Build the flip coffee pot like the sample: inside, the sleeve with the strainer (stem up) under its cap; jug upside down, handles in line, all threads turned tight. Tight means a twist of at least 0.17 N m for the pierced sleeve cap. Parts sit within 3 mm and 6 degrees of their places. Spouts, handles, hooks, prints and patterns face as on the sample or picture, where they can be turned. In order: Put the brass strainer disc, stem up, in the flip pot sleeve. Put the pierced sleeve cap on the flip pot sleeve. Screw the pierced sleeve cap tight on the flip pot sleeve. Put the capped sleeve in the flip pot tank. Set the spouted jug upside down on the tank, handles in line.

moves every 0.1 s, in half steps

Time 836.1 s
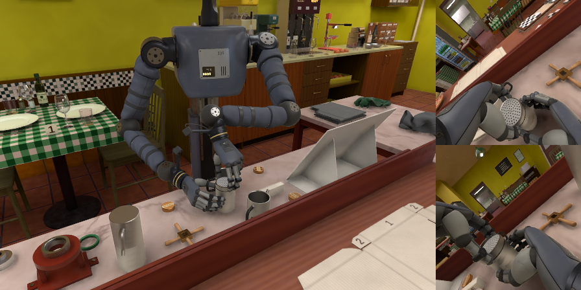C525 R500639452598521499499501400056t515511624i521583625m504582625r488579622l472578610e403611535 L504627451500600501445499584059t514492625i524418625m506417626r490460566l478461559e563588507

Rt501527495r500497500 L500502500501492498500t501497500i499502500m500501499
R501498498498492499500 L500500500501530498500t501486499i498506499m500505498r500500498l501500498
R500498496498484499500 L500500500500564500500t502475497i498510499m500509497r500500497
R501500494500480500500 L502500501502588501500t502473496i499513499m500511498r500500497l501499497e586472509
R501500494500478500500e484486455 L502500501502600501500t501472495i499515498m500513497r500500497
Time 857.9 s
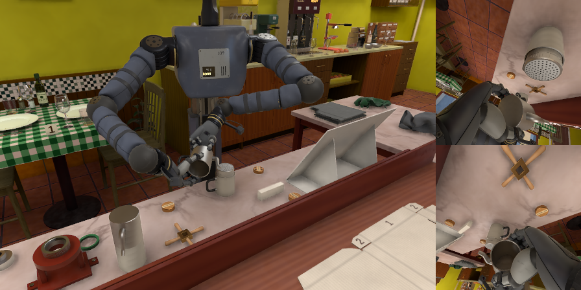C525 R482612451568500573483597516071t516504624i521590625m505590625r487583621l472586610e405573475 L484610467489512401565425484065t515494625i524414625m506415625r490460561l479461555e577563497

R497500496t500489500i500511500m500512500r500517500l500513496 L502498501502500501500i499515499r500499497l500500498
R479500479t499489500i500511500r500517500l500514495 L505494503510498503500
R459500462i500506500 L509490505519494503500r500499498l500499498
R441498454t499498500l500504498 L512486507528492504500
R431494467 L514484508532490504500
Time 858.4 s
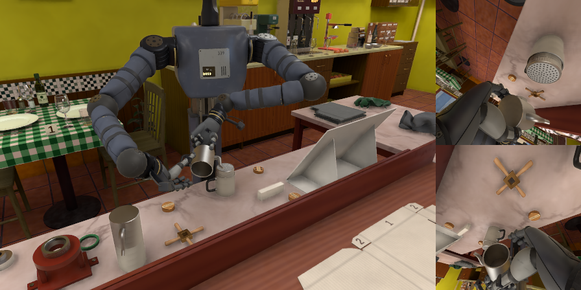C525 R474612444568500573483597516095t515492624i521602625m504601625r487602622l472600605e406571474 L486609468492524403567429477065t515494625i524414625m506415625r490459557l479460552e580559497

R436486513 L516482509534490505500r499499499l500499499
R449482559e418486542 L516482509536490506500
R460484572 L516480509536490506500
R470488559 L516482509535490503500m500514497r500499499l500499499
R482492536 L518484505535490503500
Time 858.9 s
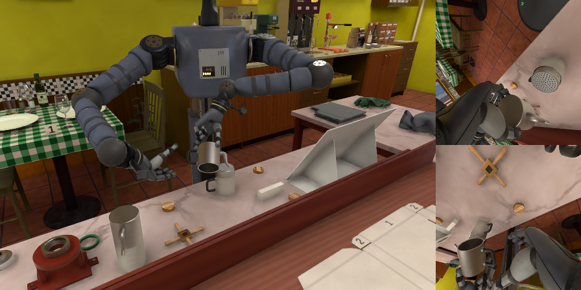C525 R461608455569501573483597515094t515492624i521602625m504602625r487602621l472600605e389568482 L491606471499554416573443462065t515494625i524414625m506415625r490458556l478459551e584549497

R492496518 L518484505536490506500
L518484505536488506500
R499498502 L518484505536488506500
L517484507536490506500e517474507
L518486505535490503500
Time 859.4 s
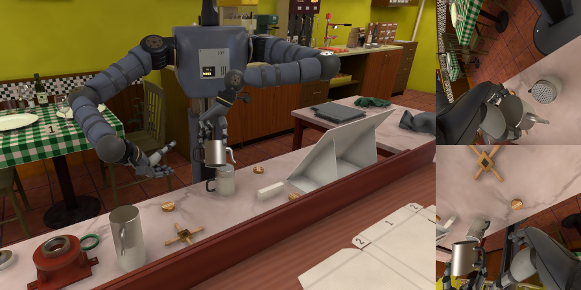C525 R460607457569500573483597516094t515492624i521602625m504602625r487602621l472600605e387567484 L496602473503579439579461453065t515494625i524414625m506415625r490458556l478458551e589542498

L518486505535490503500
L518486505536490506500
L518486505536490506500
L518486505536490506500
L518488505536488506500
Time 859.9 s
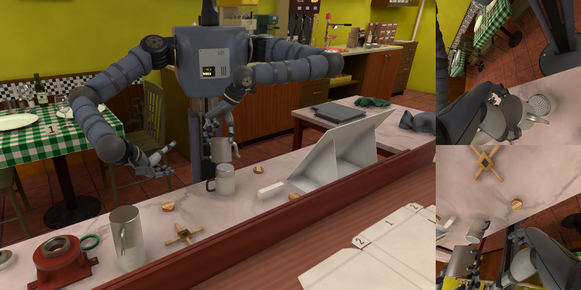C525 R460608457568500573483597516094t515492624i521602625m504602625r487602621l472600605e387567484 L500600475503593465585479451065t515494625i524414625m506415625r490458556l478458551e592542500

L518492505537488504500
L516500504535490503500
L512510502532492504500
L508522502523494504500
L502532501512496502500
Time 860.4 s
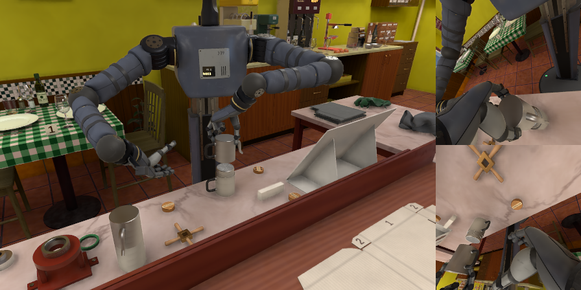C525 R460608457568500573483597516094t515492624i521602625m504602625r487602621l472600605e387567484 L504601477500600497590498456065t515494625i524414625m506415625r490458556l478458551e593548502

L500530500506498501500e497514501
L500518500
L500506500
hold
hold
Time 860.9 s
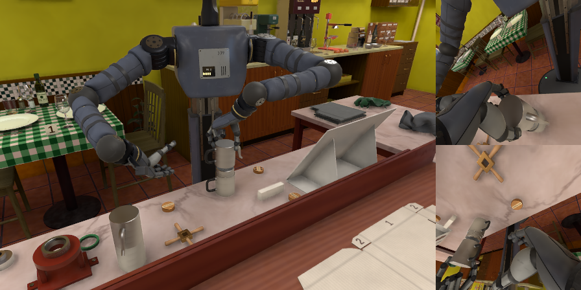C525 R460608457568500573483597516094t515492624i521602625m504602625r487602621l472600605e387567484 L504606477500600500590500457065t515494625i524414625m506415625r490458556l478458551e593550502

hold
hold
L500508500497500496500t504459492i497522498m500520496l500500501
L500516500t504452488i497526496m500524494
L500518500t504451488
L500516500t504451487i498527496r500499500l501500500
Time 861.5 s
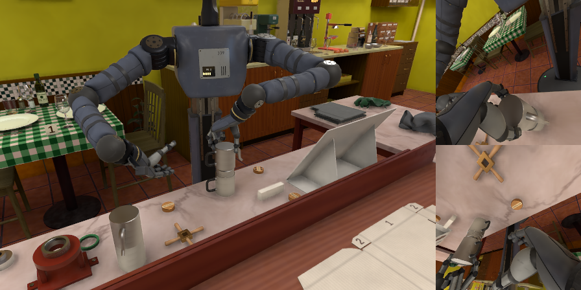C525 R460608457568500573483597516094t515492624i521602625m504602625r487602621l472600605e387567484 L504608477501600499590498457064t515494625i523414625m506415625r490457556l478458551e592551502

L500516500498500499500
L502520501
L501522503
L499522502
L500520500
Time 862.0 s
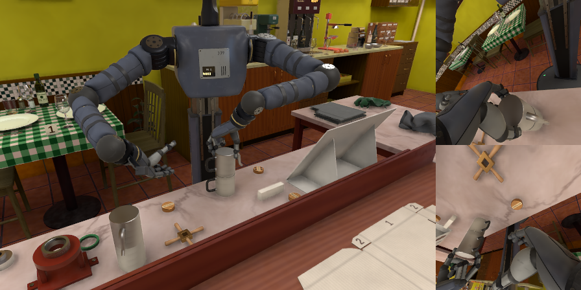C525 R460608457568500573483597516094t515492624i521602625m504602625r487602621l472600605e387567484 L504614477502600498590498457064t515494625i523414625m507415625r490457556l478458551e592554502

L503520499
L504520502
L504522502
L504522500
Li499526496m499524494
hold
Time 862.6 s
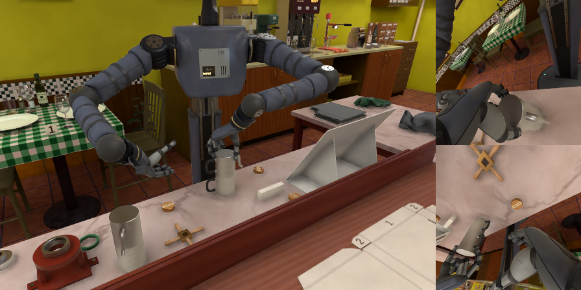C525 R460607457568500573483597515094t515492624i521602625m504602625r487602621l472600605e387567484 L504615477501600497590498457064t515494624i523415625m507416625r490457556l478458551e591556502

hold
L504512502t501474497i499513499m500512498e502500501
L502504501500500500500t500499500i499500500m501500500e503494499
L502504501t500501500i500498500m500499500
Lt500502500i500497500m500497500
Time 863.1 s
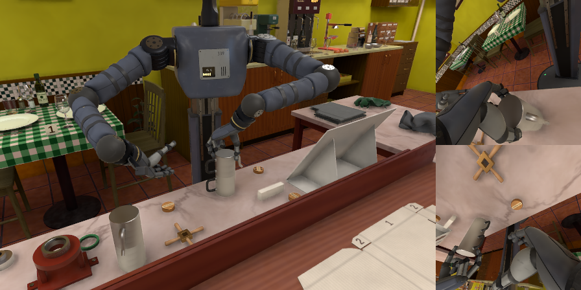C525 R460608457568500573483597516094t515492624i521602625m504602625r487602621l472600605e387567484 L504616477501600498590498457069t515497624i524413625m506414625r490457556l478458551e592555502

L502502501t500502500i500497500m500497500
L500496500t501507499i500493500m500493500r500501502l500501501
L500476500t501512499i500486500m500485500r500500504l500500503
L499454502t500510500i500491501m500488501r500501504l500501504
L500438516t500505500i500495500r500503504
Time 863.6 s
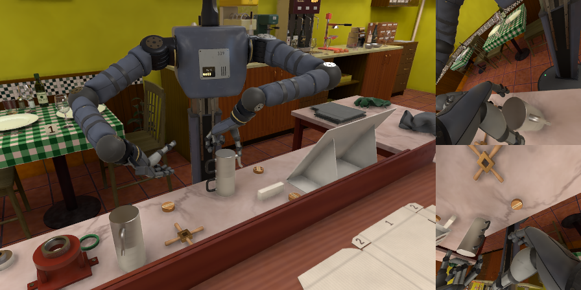C525 R460607457568500573483597516094t515492624i521602625m504602625r487602621l472600605e387567484 L504611477501600497590498457094t515509624i524399625m506400625r490457560l478459554e592553502

L501432532t500500501m500499500r500503504l501503504
L501442553r500501505l501502503e522464510
L502462567l501501503e526470514
L502474563t500499500r500500502
L503480549r500500501l500500501
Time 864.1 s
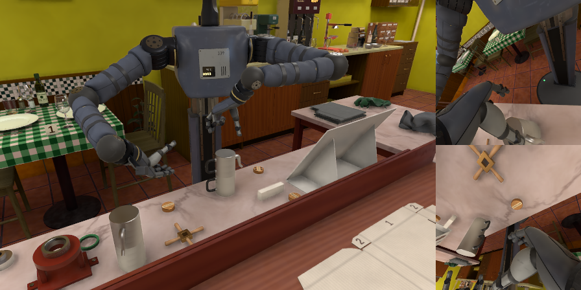C525 R460608457568500573483597516094t515492624i521602625m504602625r487602621l472600605e387567484 L504598491501600497590498457095t515508624i524399625m506399625r490460565l479461559e598545505

R500500500 L501486532l500500501
L501494519
hold
hold
L500500500
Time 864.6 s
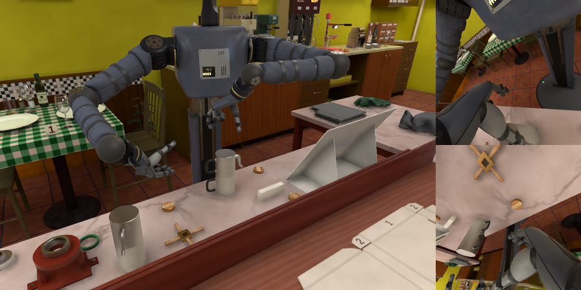C525 R460608457568500573483597516094t515492624i521602625m504602625r487602621l472600605e387567484 L504596496501600497590498457094t515508624i524399625m506399625r490460566l479461560e600544506

hold
hold
hold
hold
hold
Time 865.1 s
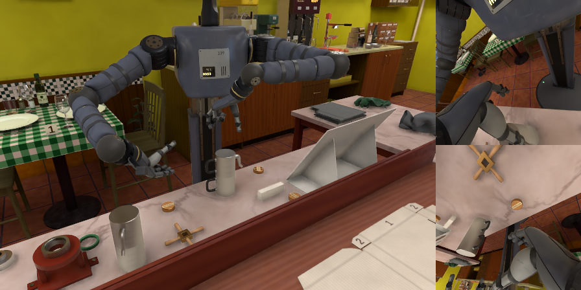C525 R460608457568500573483597516094t515492624i521602625m504602625r487602621l472600605e387567484 L504596496501600498590498457094t515508624i524399625m506399625r490460566l479461560e600544506

done
